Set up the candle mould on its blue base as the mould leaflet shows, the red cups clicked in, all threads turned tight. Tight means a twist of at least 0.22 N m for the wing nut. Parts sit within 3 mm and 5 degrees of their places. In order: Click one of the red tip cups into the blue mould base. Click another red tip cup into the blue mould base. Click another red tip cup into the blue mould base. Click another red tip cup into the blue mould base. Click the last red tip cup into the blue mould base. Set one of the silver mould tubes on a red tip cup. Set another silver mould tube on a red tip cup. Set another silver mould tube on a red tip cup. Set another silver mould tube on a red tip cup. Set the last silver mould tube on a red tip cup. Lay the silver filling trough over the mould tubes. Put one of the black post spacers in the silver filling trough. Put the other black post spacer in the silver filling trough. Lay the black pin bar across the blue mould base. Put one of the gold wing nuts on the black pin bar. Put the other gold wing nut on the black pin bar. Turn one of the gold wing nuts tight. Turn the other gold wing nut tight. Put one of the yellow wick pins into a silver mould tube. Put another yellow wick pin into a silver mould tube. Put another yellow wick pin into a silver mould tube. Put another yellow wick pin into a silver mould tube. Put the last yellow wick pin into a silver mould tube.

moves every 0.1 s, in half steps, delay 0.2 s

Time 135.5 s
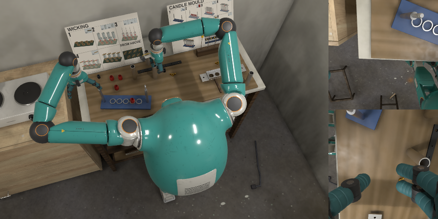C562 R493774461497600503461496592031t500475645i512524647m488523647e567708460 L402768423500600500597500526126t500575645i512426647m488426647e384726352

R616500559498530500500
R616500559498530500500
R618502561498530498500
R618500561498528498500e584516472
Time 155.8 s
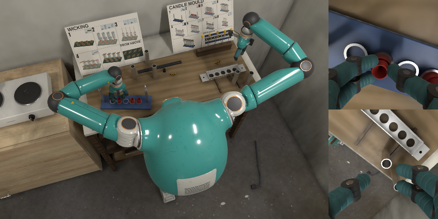C562 R596768473500600500552500585031t500475645i512523647m488523647e646726419 L435820441493600498597507523011t500513645i512486646m488483647e386742393

Lt500503499i500495500m500496499
Lt500508500i500494500m500494500
Lt500508501i500495501m500496501
hold
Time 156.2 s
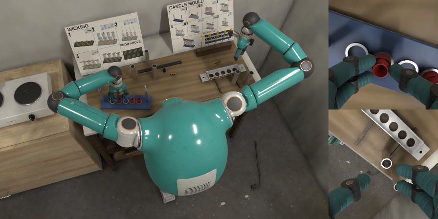C562 R596768473500600500552500585031t500475645i512523647m488523647e646725419 L435819442493600498597508523018t500516644i512482646m488481646e386742393

hold
Li500499500
Lt500501500
L500498500i500499500
L500482500
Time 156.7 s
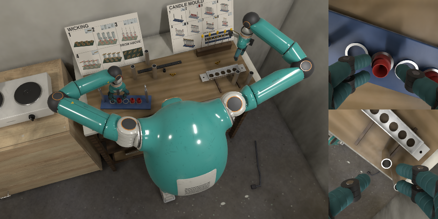C562 R596768473500600500552500585031t500475645i512523647m488523647e646725419 L435819441493600498597508523030t500524645i512477647m488476647e386742393

L500464506500496500500
L500460526502480498500
L498466554502460498500e514488527
L495480590504438496500e524496550
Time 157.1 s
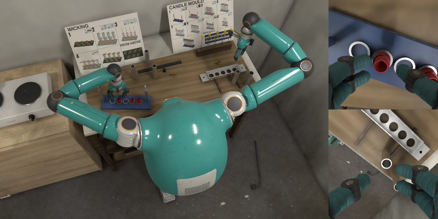C562 R596768473500600500552500585031t500475645i512523647m488523647e646725419 L435814443493600498596507526031t500524645i512477647m488476647e386740392

L493494618504420494500e535510567
L494500630504410494500e544518576
L494500626504412496500e550516574
L494502602504428496500e543514562
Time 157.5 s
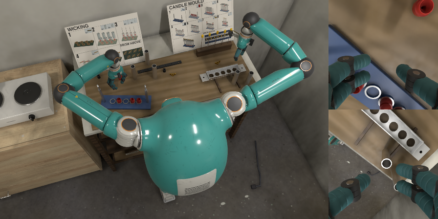C562 R596768473500600500552500585031t500475645i512523647m488523647e646726419 L433810464497600498572504570031t500525645i512477647m488476647e391740402

L496502574504446496500
L497510540502470498500
L499514514502488500500
L500514500
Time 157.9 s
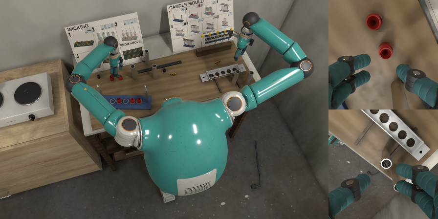C562 R596768473500600500552500585031t500475645i512523647m488523647e646726419 L433811483501600499531501595031t500525645i512477647m488476647e401743416

hold
L500502500
hold
L500502500
L498512500
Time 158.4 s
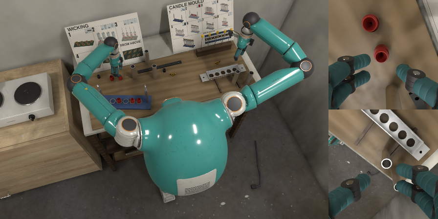C562 R596768473500600500552500585031t500475645i512523647m488523647e646726419 L432813484500600499528500596031t500525645i512477647m488476647e402745417

L496524500
L496532500
L498534500
L498534500
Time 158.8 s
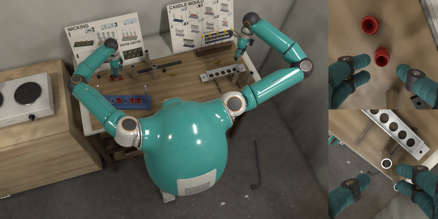C562 R596768473500600500552500585031t500475645i512523647m488523647e646726419 L432817484500600499528501596031t500525645i512477647m488476647e401746417

L498528500
L500514500
hold
hold
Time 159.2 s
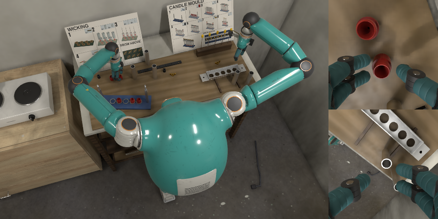C562 R596768473500600500552500585031t500475645i512523647m488523647e646726419 L432823484500600499528501596031t500525645i512477647m488476647e401749417

hold
Lt500495500i500505500m500506500
hold
Li500505500m500506500
Lt500495500i500505500m500506500
Lt500495500i500505500m500506500
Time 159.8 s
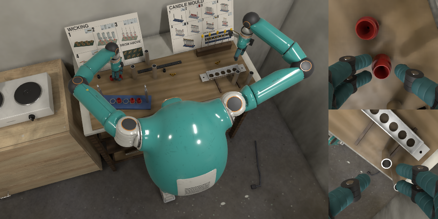C562 R596768473500600500552500585031t500475645i512523647m488523647e646726419 L432823484500600499528500596025t500521645i512480647m488480647e402750417

Li500505500m500506500
Li500505500m500506499
Lt500501500i500505500m500501499
Lt500499500i500501500m500503499
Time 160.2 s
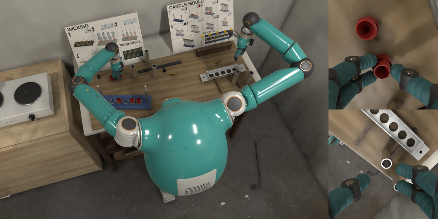C562 R596768473500600500552500585031t500475645i512523647m488523647e646726419 L432823484500600499528500596015t500517646i512485647m488485647e401750417

Lt500492497i500504498m500506498
Lt500486494i500507496m500511496
hold
L500494498t500488495i500508497
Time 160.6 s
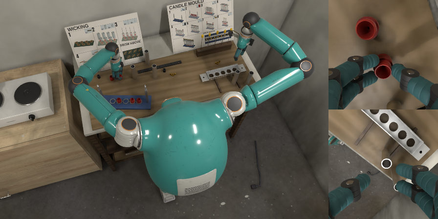C562 R596768473500600500552500585031t500475645i512523647m488523647e646726419 L432823484500600499528500596014t500517646i512487647m488487647e401750417

L500478498t500489496
L505458484500498500500
L511440463500494500500
L519442437500488500500
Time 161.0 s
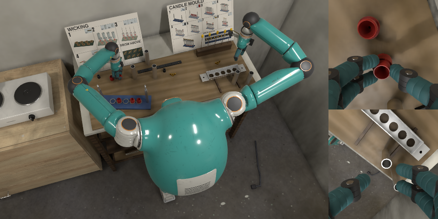C562 R596768473500600500552500585031t500475645i512523647m488523647e646726419 L432821484500600500528500596011t500515645i512487646m488487647e401749417

L527462410500484500500i500509497m500511496
L532484394500482500500t500487495i500510496m500513495
L533496388498482500500t500485494i500511495m500514494e468478443
L530502392498482500500i500512495e474480450
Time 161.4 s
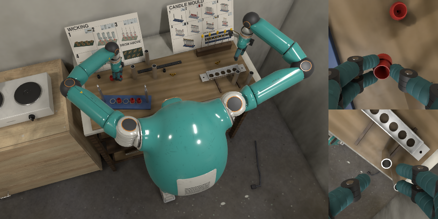C562 R596768473500600500552500585031t500475645i512523647m488523647e646726419 L436810471500600500521500598011t500515645i512487646m488487647e395742409

L530502402498482500500e479484456
L524506422498486500500
L514502453498492498500
L506514476496496498500t500487495i500510496m500512495
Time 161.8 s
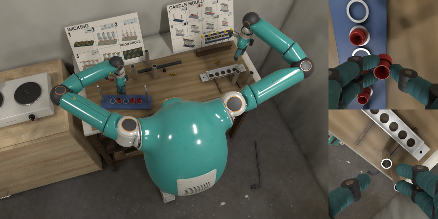C562 R596768473500600500552500585031t500475645i512523647m488523647e646726419 L443810448499600500507500600011t500515645i512487646m488487647e389738397

L503520492t500490496i500508497m500511496
L502518498
L500510500500500500500
hold
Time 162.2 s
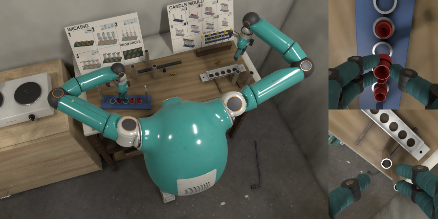C562 R596768473500600500552500585031t500475645i512523647m488523647e646725419 L445812441500600499503501600011t500515645i512487646m488487647e388738395

hold
hold
L496508502496500498500
L492518503492500497500
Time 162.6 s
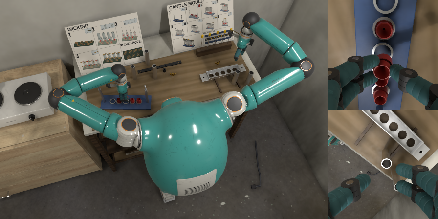C562 R596768473500600500552500585031t500475645i512523647m488523647e646725419 L445813441500600499503501600011t500515645i512487646m488487647e388739395

L492522501492500497500
L494520502494500498500
L498516500
L500514500
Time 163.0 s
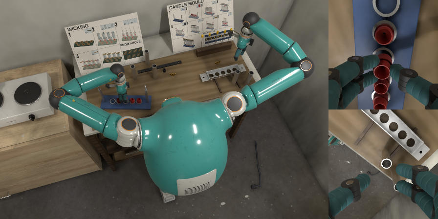C562 R596768473500600500552500585031t500475645i512523647m488523647e646725419 L443817441502600495503505600011t500515645i512487646m488487647e388741396

L500514500
L500516500
L500520500
L500522500t500489496i500509496
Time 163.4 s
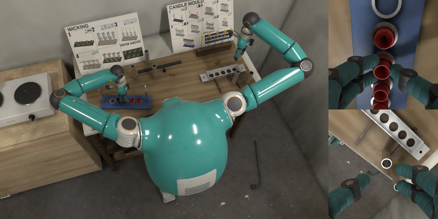C562 R596768473500600500552500585031t500475645i512523647m488523647e646725419 L443820441502600494503506600011t500515645i512487646m488487647e388742396

Lt500487495i500510496m500512495
Lt500486494i500511496m500514495
L500504500t500485494i500512496
L500492500
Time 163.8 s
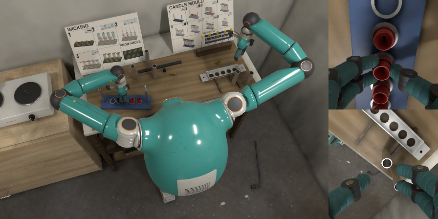C562 R596768473500600500552500585031t500475645i512523647m488523647e646725419 L443821441502600494503506600011t500515645i512487646m488487646e388743396

L500490500
Lt500487495i500510496m500513495
Lt500486494i500512495m500514494
Lt500485493
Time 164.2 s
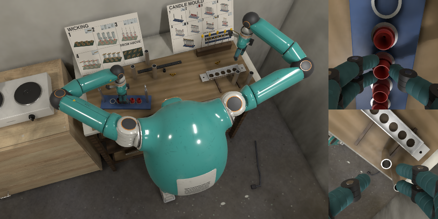C562 R596768473500600500552500585031t500475645i512523647m488523647e646725419 L443820441502600493503506600011t500515645i512487647m488487647e388743396

Lt500488495i500509496m500511495
Lt500496499i500503499m500504499
Lt500501500i500499500m500499500
Lt500502500i500498500m500498500
Lt500503500i500496500m500497500
Lt500504500i500496500m500496500
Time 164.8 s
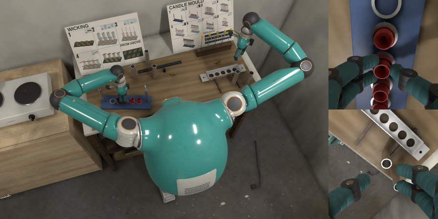C562 R596768473500600500552500585031t500475645i512523647m488523647e646725419 L443820441502600494503506600013t500516646i512487647m488486648e388742396

Lt500508500i500491500m500491499
Lt500506500i500493500m500493499
hold
hold
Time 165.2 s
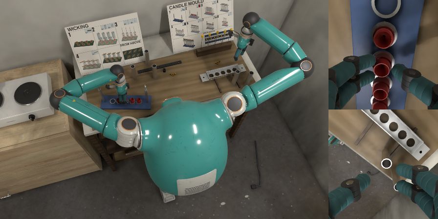C562 R596768473500600500552500585031t500475645i512523647m488523647e646725419 L443819441502600494503506600022t500521646i512482647m488481648e388742396

hold
hold
L500498500
L500484500
L498470504
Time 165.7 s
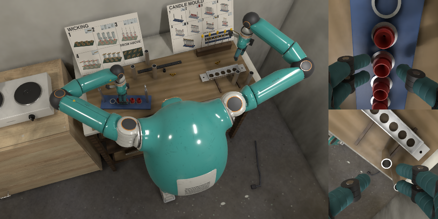C562 R596768473500600500552500585031t500475645i512523647m488523647e646725419 L443819441502600494503506600031t500524646i512477647m488476647e388742396

L491462517502506500500
L481462535502514500500
L465476563502524500500e509490517
L451490588504532500500e514500529
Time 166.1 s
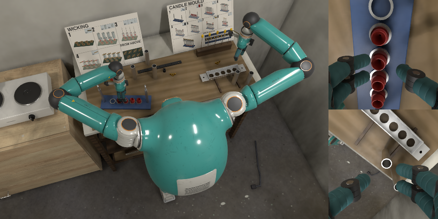C562 R596768473500600500552500585031t500475645i512523647m488523647e646725419 L442813444502600495506505600031t500525646i512477647m488476647e388740395

L442500600504536500500e517512535
L440498604506536500500e521514540
L442500602506536502500e527516546
L446502596504534502500e528518548
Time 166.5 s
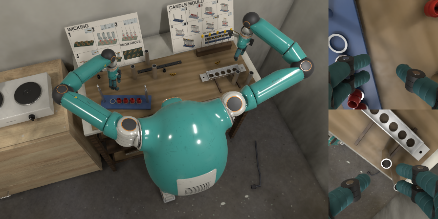C562 R596768473500600500552500585031t500475645i512523647m488523647e646726419 L431810463501600496529503596031t500525646i512477647m488476647e390740401

L458500575504528502500e525512538
L472506550504520502500
L486508527
L495518508502502500500
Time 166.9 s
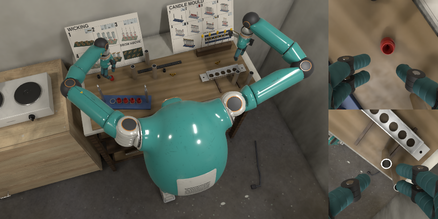C562 R596768473500600500552500585031t500475645i512523647m488523647e646726419 L420811481500600498550501586031t500525646i512477647m488476647e396743410

hold
hold
L500500500
hold
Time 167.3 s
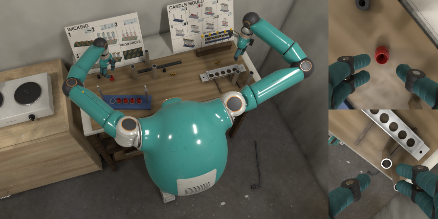C562 R596768473500600500552500585031t500475645i512523647m488523647e646726419 L419813483500600500552500585031t500525646i512477647m488476647e397745412

L500504500
L500512500
L500524500
L500532500
L500536500
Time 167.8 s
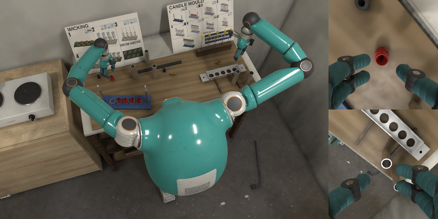C562 R596768473500600500552500585031t500475645i512523647m488523647e646726419 L419815483500600500552500585031t500525646i512477647m488476647e397746412

L500534498
L500528500
L500514500
hold
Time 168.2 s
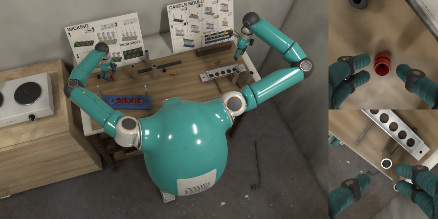C562 R596768473500600500552500585031t500475645i512523647m488523647e646726419 L419822483500600500552500585031t500525646i512477647m488476647e397749413

L500500500
hold
Lt500496500i500505500m500505500
Lt500495500
Lt500495500i500506500m500505500
Lt500495500i500506500m500505500
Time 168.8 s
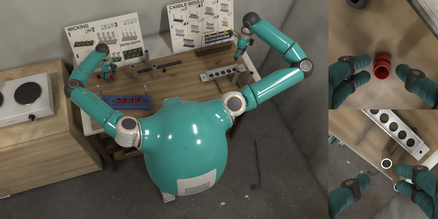C562 R596768473500600500552500585031t500475645i512523647m488523647e646726419 L419823483500600500552500585028t500523646i512478647m488478647e398750413

Lt500495500i500506500m500505500
Lt500495500i500506500m500505500
Lt500495500i500506500m500506500
Lt500500499i500506500m500501500
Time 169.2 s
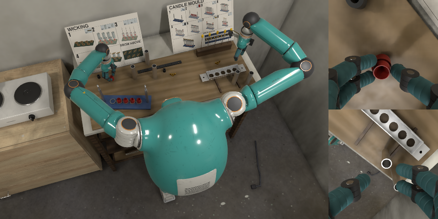C562 R596768473500600500552500585031t500475645i512523647m488523647e646726419 L419823483500600500552500585016t500517646i512485647m488483647e398750413

Lt500494498i500505498m500505498
Lt500487495i500508496m500509496
L500498500t500484493i500509495m500511495
L504482498t500488495i500508496m500508497
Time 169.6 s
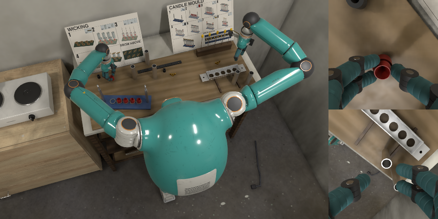C562 R596768473500600500552500585031t500475645i512523647m488523647e646726419 L419823483500600500552500585013t500517646i512488647m488485647e398750413

L512462495i500509496m500510496
L539434485t500489496i500510496m500511496
L568412473
L585408458
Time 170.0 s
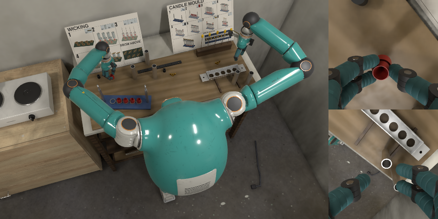C562 R596768473500600500552500585031t500475645i512523647m488523647e646726419 L421818482500600500552500585011t500514645i512487647m488485647e397748412

L588418447t500487494i500512495m500512495
L573442433t500485494i500513495m500514495e497460486
L550466426e488468473
L514488417
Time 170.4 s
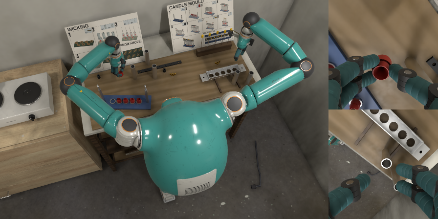C562 R596768473500600500552500585031t500475645i512523647m488523647e646726419 L441798470500600500552500585011t500514645i512487647m488485647e397736410

L481498412i500513494
L445518409
L422534416
L423560432
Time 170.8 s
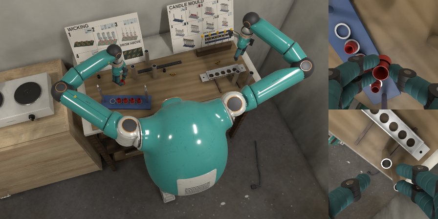C562 R596768473500600500552500585031t500475645i512523647m488523647e646725419 L440797454500600500552500585011t500514645i512487647m488485647e392734401

L439574453
L466564477
L490542493
L500520500
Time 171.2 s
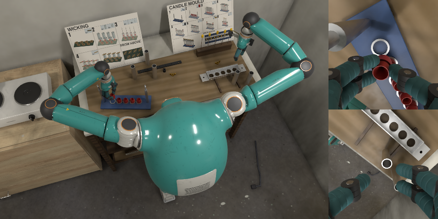C562 R596768473500600500552500585031t500475645i512523647m488523647e646725419 L425810441500600500552500585011t500514645i512488647m488485647e383736382

L500508500
hold
hold
hold
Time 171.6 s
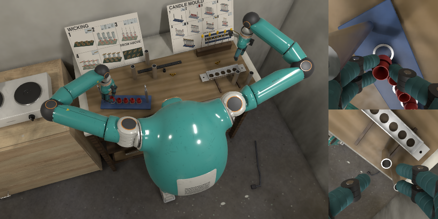C562 R596768473500600500552500585031t500475645i512523647m488523647e646725419 L425814441500600500552500585011t500514645i512488647m488485647e383738381

L500508506494500506500
L499516510489500511500
L497520510491500509500e509504535
L498518506496500506500
L500514502498500502500
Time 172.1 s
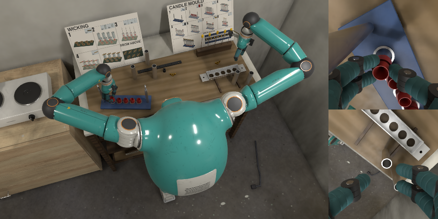C562 R596768473500600500552500585031t500475645i512523647m488523647e646725419 L425815441496600495552506585011t500514645i512488647m488485647e384740385

L500512500
L500516500
L500518500
L500518500
